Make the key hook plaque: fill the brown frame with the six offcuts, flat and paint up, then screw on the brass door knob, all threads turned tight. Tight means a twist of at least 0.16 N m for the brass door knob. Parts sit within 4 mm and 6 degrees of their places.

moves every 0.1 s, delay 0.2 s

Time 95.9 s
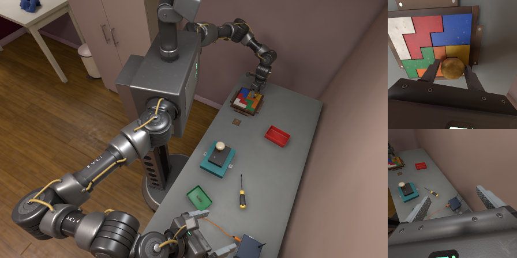C556 R523668280579552531553467422110e410649285 L609782512500600500554500584059e565686545

L500500500500443500500
L500500499499444500500
L499501500499446500500
L500500500500462500500
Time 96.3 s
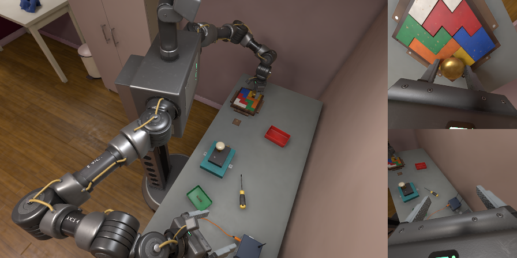C556 R523669280579552531553467422110e410649285 L609782512500600500475500597059e564689545

L500500500500484500489
L500500500500516500500
L500500500500542500500
L500500500500555500500e505491500
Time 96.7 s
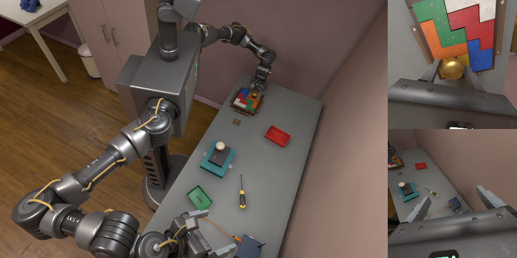C556 R523668280579552531553467422110e410649285 L609782512500600500452500588051e564690545

L500500500500557500500
L500500500500557500496
L500500500500557500500
L500500500500557500500
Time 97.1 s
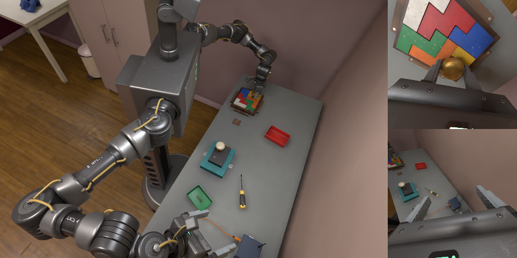C556 R523668280579552531553467422110e410649285 L609782512500600500540500592051e565687545

L500500500500557500500
L500500499500557500500e504492499
L500500499500557500500
L500500499500557500500
